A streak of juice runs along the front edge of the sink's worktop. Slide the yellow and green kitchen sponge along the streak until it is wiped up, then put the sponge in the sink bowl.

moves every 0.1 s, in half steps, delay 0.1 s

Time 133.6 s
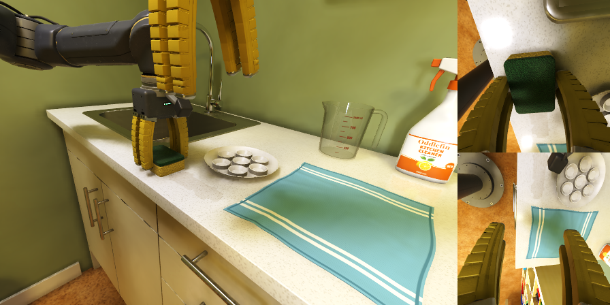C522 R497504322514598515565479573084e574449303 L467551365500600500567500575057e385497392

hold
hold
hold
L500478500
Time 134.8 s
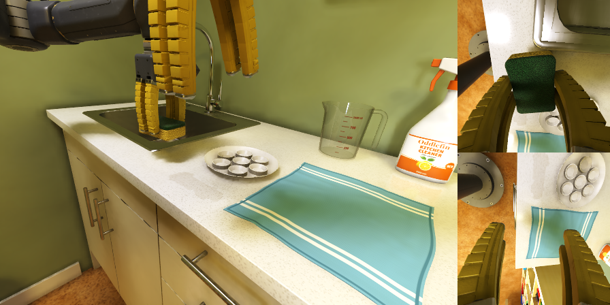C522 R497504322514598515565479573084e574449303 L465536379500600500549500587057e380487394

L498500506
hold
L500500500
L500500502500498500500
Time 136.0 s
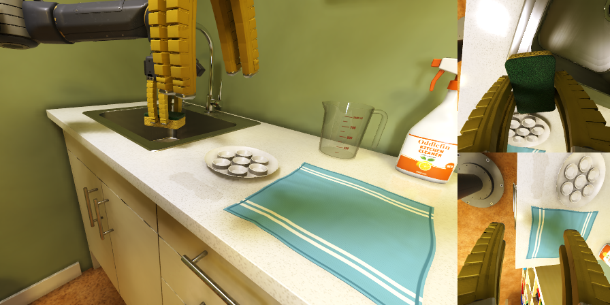C522 R497504322514598515565479573084e574449303 L460537404500600500513500599057e375487393

L485504584500464500500
L485506584502464500500
L485520586504464500500
L485534586502466500500
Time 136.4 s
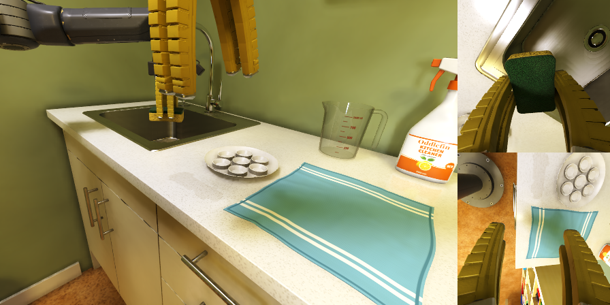C522 R497504322514598515565479573084e574449303 L456539423500600499485501599057e376487393

L488556574502472500500
L490572560502480500500
L495584542502490500500e520550489
L497590530502496500500
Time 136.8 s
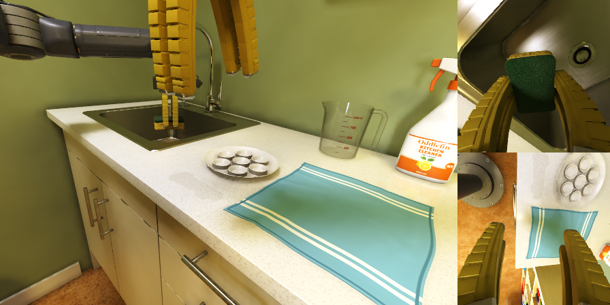C522 R497504322514598515565479573084e574449303 L454554436500600499469501595057e380495392

L497594520
L497594516
L499594516
L499594516
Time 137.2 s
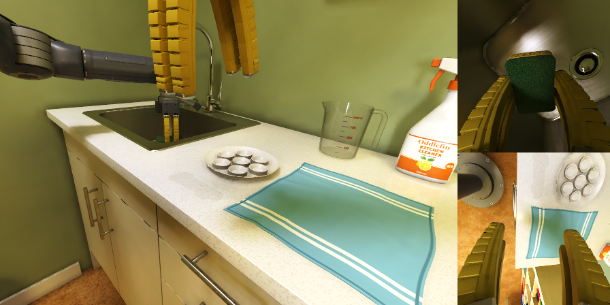C522 R497504322514598515565479573084e574449303 L453574441500600499469501595057e386505389

L500590514e528534487
L498584514
L500564512
L502542508
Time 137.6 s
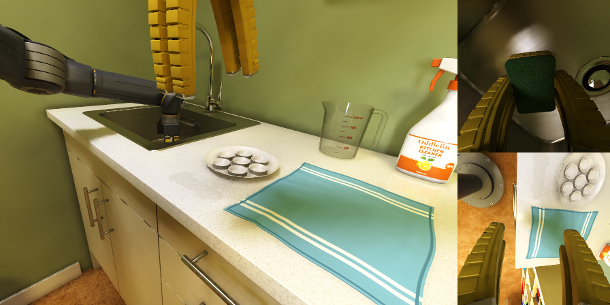C522 R497504322514598515565479573084e574449303 L452592444500600499469501595057e393511386

L502520504
hold
hold
L500502498502500500527
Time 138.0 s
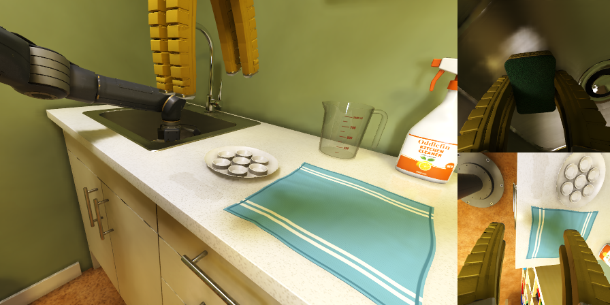C522 R497504322514598515565479573084e574449303 L452594445500600500469500595057e394512385

hold
hold
hold
hold
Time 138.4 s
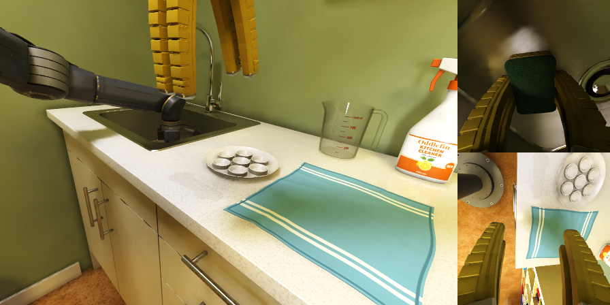C522 R497504322514598515565479573084e574449303 L452594444500600500469500595066e394513385

hold
hold
hold
L500496500
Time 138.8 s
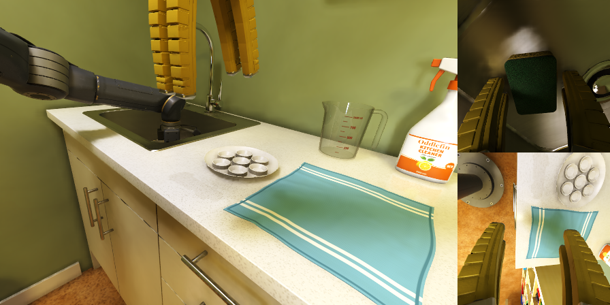C522 R497504322514598515565479573084e574449303 L452594444500600500469500595084e394513385

L500474500
L500450496
L502424490
L503406484
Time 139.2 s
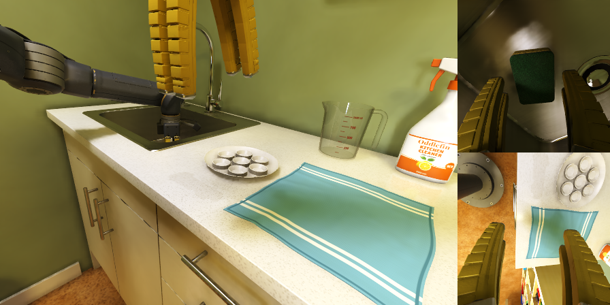C522 R497504322514598515565479573084e574449303 L453584443500600501469499595084e389508388

L503394482
L503394478e469452517
L505394476
L505394476
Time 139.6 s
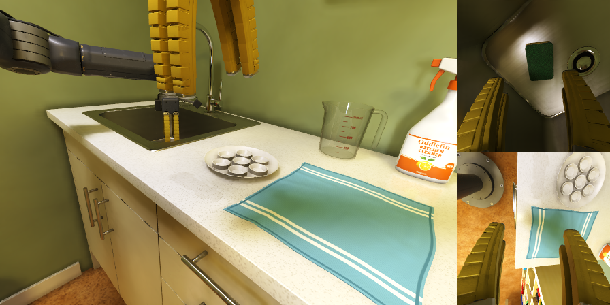C522 R497504322514598515565479573084e574449303 L453561439500600501469499595084e381497391

L501392474
L497398468
L481410459
L470428453
